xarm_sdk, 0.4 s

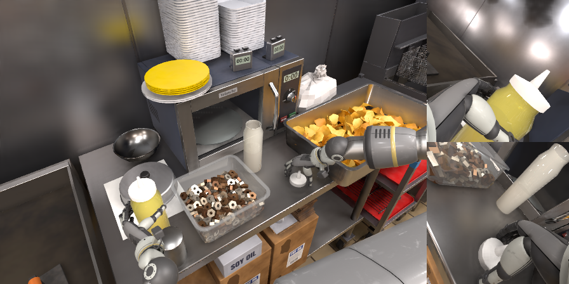R 618 -329 15, 0 -1 -100, 94 35 -1, 71, tips 13 -3 105, 18 80 105, 3 81 105, -10 82 102, -23 82 89. L 676 177 163, 78 -61 -14, -61 -79 1, 81, tips 14 11 103, 18 -82 106, 4 -82 106, -10 -82 102, -23 -79 90. Camera 179 210 741, 69 -35 -64, -50 -86 -7
right.set_servo_cartesian([618.4, -329.0, 15.5, -179.6, 0.2, 110.3])
right.set_gripper_position(747)
right.move_thumb(12.8, -2.8, 104.8)
right.move_index(17.9, 80.4, 105.4)
right.move_middle(3.5, 80.8, 105.2)
right.move_ring(-10.3, 81.6, 102.4)
right.move_little(-23.5, 81.5, 89.1)
left.set_servo_cartesian([676.3, 176.8, 163.0, 176.8, -81.8, -34.6])
left.set_gripper_position(850)
left.move_thumb(13.7, 11.3, 102.9)
left.move_index(18.5, -81.9, 105.7)
left.move_middle(3.7, -82.0, 105.6)
left.move_ring(-10.0, -82.1, 102.0)
left.move_little(-23.1, -78.6, 90.2)

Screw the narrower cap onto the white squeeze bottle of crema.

right.set_servo_cartesian([618.3, -329.6, 10.0, -179.8, 0.3, 110.2])
right.set_gripper_position(479)
right.move_thumb(12.8, 11.5, 104.9)
right.move_index(17.9, 69.3, 105.4)
right.move_middle(3.5, 70.7, 105.1)
right.move_ring(-10.5, 71.2, 102.4)
right.move_little(-23.5, 71.9, 91.4)
left.set_servo_cartesian([628.7, 197.6, 168.6, 176.9, -82.2, -31.4])
left.move_thumb(12.6, 9.1, 103.7)
left.move_index(17.5, -86.4, 105.6)
left.move_middle(3.7, -87.3, 105.7)
left.move_ring(-10.0, -86.9, 102.1)
left.move_little(-23.1, -86.3, 86.3)
